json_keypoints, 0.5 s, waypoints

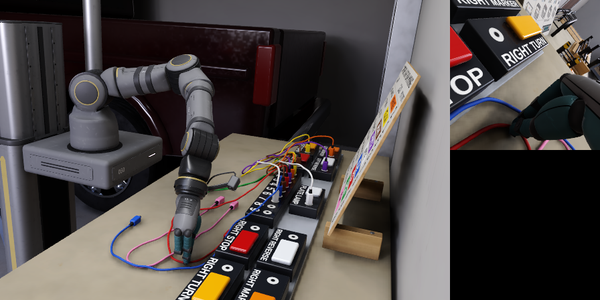R 495 -294 13, 0 0 -100, 13 -99 0, 0, tips 13 37 105, 14 44 106, 5 38 53. Base. Camera 777 -897 432, -33 90 -29, 93 36 6
{"arm": {"points": [494.6, -293.3, 132.7, 493.4, -283.9, 12.7, 496.0, -303.7, 12.7], "thumb": [12.9, 37.1, 105.1], "index": [13.8, 44.1, 105.7], "middle": [5.3, 37.5, 53.0]}, "base": [0.0, 0.0, 0.000]}

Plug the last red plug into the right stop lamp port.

{"arm": {"points": [434.2, -318.6, 131.6, 432.6, -309.2, 11.6, 435.3, -329.0, 11.6], "thumb": [15.0, 59.5, 95.2], "index": [18.0, 22.0, 95.0], "middle": [5.3, 37.6, 52.8]}, "base": [-0.1, 0.1, 0.000]}
